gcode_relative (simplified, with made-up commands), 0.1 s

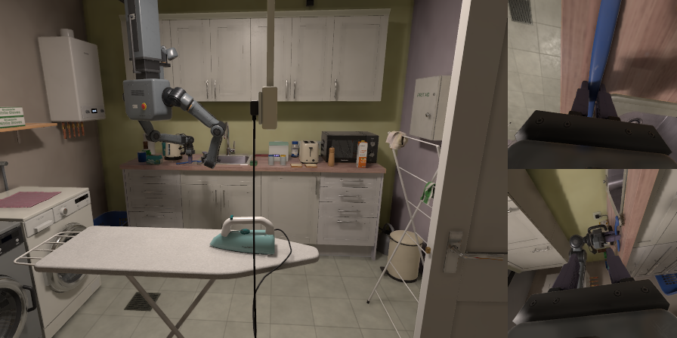R 422 -110 1038, 56 83 4, 3 3 -100, 50. L 544 175 933, 0 0 -100, 88 47 0, 18. Base. Camera -1396 -1759 1497, 82 52 -23, 54 -84 0

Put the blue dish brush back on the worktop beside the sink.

T2 G91 G1 X0.0 Y0.0 Z0.0 A0.0 B0.0 C0.0 S49.6
